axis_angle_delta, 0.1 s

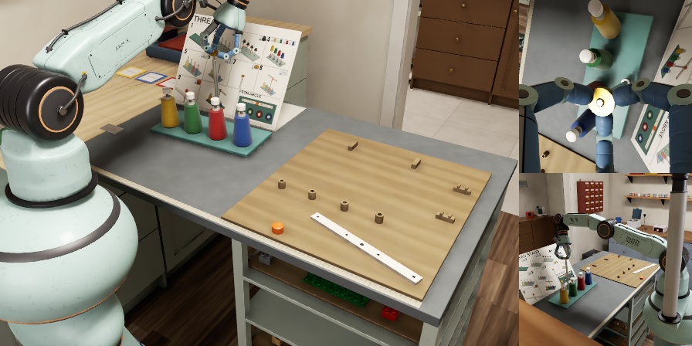R 610 108 230, -36 30 -88, 88 -20 -43, 20, tips 0 -22 132, 16 7 131, -14 7 131. Base. Camera -465 -798 707, 69 49 -53, 57 -82 -2

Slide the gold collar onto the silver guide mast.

position: 0.1 0.0 -0.8; gripper: 0.5; thumb: 0.0 0.9 -0.5; index: -0.5 -0.5 -0.4; middle: 0.4 -0.4 -0.2
